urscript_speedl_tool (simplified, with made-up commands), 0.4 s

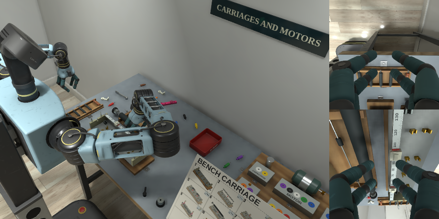R -110 921 913, -20 96 18, -72 -2 -69, 34, tips 18 -24 130, 19 27 131, -19 23 131, -19 -22 130. L -495 929 1223, 0 100 0, 70 0 71, 23, tips 19 20 131, 19 -19 131, -19 -20 131, -19 19 131. Base. Camera 1039, 2 66 75, 100 -3 0

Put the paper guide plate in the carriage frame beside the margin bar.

right: speedl(in_tool([-0.055, -0.209, 0.022, 0.03, 0.32, -0.03]), a=5)
right: rq_move(181)
right: set_thumb([0.000, -0.001, 0.002])
right: set_index([0.000, 0.000, 0.000])
right: set_middle([0.000, 0.000, 0.000])
right: set_ring([0.000, -0.003, 0.003])
left: speedl(in_tool([0.001, 0.001, 0.001, 0.00, 0.00, 0.00]), a=5)
left: rq_move(201)
left: set_thumb([0.000, 0.000, 0.000])
left: set_index([0.000, 0.000, 0.000])
left: set_middle([0.000, 0.000, 0.000])
left: set_ring([0.000, 0.000, 0.000])
set_base([0.000, 0.000, 0.000])
